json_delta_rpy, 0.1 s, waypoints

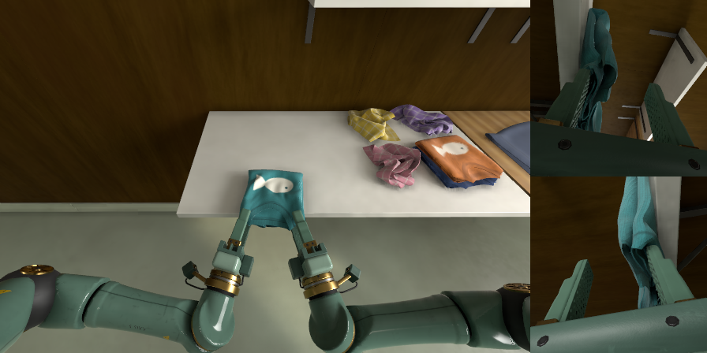R 456 -71 799, 96 26 12, 12 0 -99, 55. L 461 46 799, 96 -27 12, -13 -2 99, 55. Base. Head 0 48. Camera 207 0 1233, 67 0 -74, 0 -100 0

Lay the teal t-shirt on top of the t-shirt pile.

{"right": {"position": {"x": 2.0, "y": 0.0, "z": 0.0}, "rotation": {"roll": 0.0, "pitch": 0.5, "yaw": 0.0}}, "left": {"position": {"x": 2.0, "y": 0.0, "z": 0.0}, "rotation": {"roll": 0.0, "pitch": 0.7, "yaw": 0.0}, "grip": 0.47}, "base": {"forward": -0.1, "left": 0.0, "turn_left": 0.0}, "head": {"pan": -0.2, "tilt": 0.0}}
